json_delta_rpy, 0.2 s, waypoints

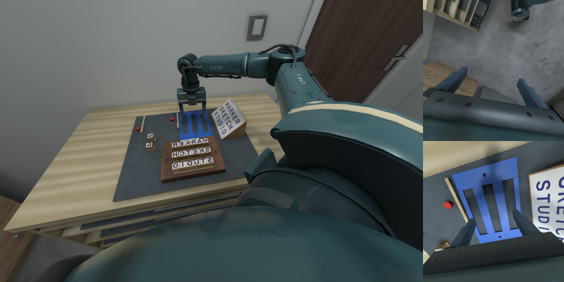R 508 -382 60, 1 0 -100, -60 -80 -1, 82. L 349 430 147, 1 -1 -100, -95 30 -1, 110. Base. Head -46 46. Camera 85 -58 434, 48 -50 -72, -72 -69 0

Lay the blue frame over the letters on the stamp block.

{"right": {"position": {"x": 0.1, "y": 0.0, "z": -12.4}, "rotation": {"roll": 0.0, "pitch": -0.1, "yaw": 0.0}}, "head": {"pan": 0.1, "tilt": 0.0}}
